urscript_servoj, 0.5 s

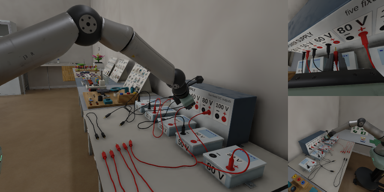R joints 3 56 0 66 57 21 149, 858 22 129, 70 26 -66, -13 -86 -49, 13. Torso joints 502. Base. Camera 236 -508 375, 55 80 -25, 83 -56 3
servoj([0.0542, 0.9759, -0.0031, 1.1468, 0.9896, 0.3740, 2.6072])
rq_move(226)
set_torso([0.502])
set_base([0.000, 0.000, 0.0000])

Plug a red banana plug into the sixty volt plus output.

servoj([0.0397, 1.0112, -0.0306, 1.0963, 0.9800, 0.3831, 2.6433])
rq_move(255)
set_base([0.000, 0.000, -0.0001])
